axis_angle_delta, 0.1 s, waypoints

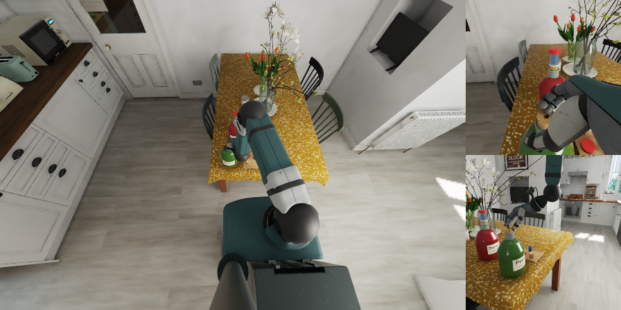R 594 197 265, 28 60 -75, 91 -41 1, 46, tips 15 16 125, 21 77 126, 4 77 125. Camera 7 171 1149, 50 -1 -87, -3 -100 0

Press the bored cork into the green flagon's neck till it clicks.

position: 0.0 0.2 -1.3; rotation: -0.07 -0.02 -1.00 1.6; gripper: 4.7; thumb: 0.0 0.0 0.0; index: 0.1 0.1 -0.1; middle: 0.0 0.1 0.1
